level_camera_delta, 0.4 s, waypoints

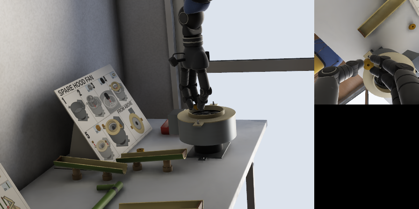R 87 415 1549, 0 100 -1, -44 1 90, 12, tips 0 -17 175, 15 17 177, -15 18 177. Base. Camera 1412, -2 26 97, 100 9 0

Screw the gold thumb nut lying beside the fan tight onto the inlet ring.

R497499504501499500488t500512495i500491497m500489496 B500500500
